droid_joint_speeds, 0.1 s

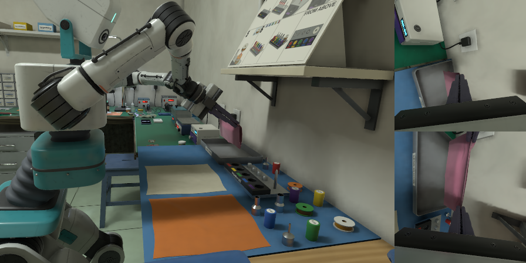R joints 129 3 -124 98 -112 65 20, 606 -19 151, 81 -10 -57, 57 -7 82, 2. L joints 103 48 -96 112 49 -63 -21, 628 175 152, 81 -10 -57, 57 -7 82, 2. Torso joints 207. Base. Camera 132 -877 326, 35 91 -21, 94 -34 4

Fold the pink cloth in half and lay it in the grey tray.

[-0.21, -0.04, -0.10, -0.39, -0.09, -0.15, -0.20, 0.98, -0.12, -0.22, 0.00, -0.46, -0.03, 0.20, -0.12, 0.98, 0.001, 0.000, 0.000, 0.00]
